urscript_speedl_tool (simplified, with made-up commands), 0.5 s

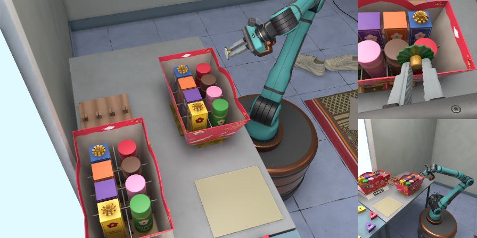R 214 924 1111, -79 62 -3, -26 -28 92, 15. Base. Camera 1188, 0 77 64, 100 -1 0

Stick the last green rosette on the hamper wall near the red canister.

speedl(in_tool([-0.191, 0.037, 0.072, -0.04, 0.43, 0.07]), a=5)
rq_move(220)
set_base([0.000, 0.000, 0.000])
